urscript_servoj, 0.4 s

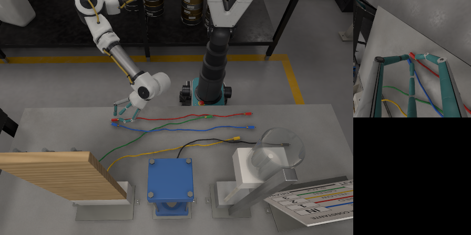R joints 89 62 -113 107 -130 96 136, 456 -479 824, 7 -67 -74, -8 74 -67, 20, tips 0 -17 200, 14 8 200, -15 8 200. Torso joints 354. Base. Camera 980 -196 1738, -50 -2 -87, -4 100 0
servoj([1.5595, 1.0734, -1.9652, 1.8620, -2.2691, 1.6825, 2.3695])
rq_move(225)
set_thumb([0.000, -0.017, 0.200])
set_index([0.014, 0.008, 0.200])
set_middle([-0.015, 0.008, 0.200])
set_torso([0.354])
set_base([0.000, 0.000, 0.0000])

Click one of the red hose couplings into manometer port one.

servoj([1.5539, 1.0706, -1.9652, 1.8540, -2.2669, 1.6782, 2.3745])
set_thumb([0.000, -0.017, 0.199])
set_middle([-0.014, 0.009, 0.200])
set_base([0.000, 0.000, -0.0001])
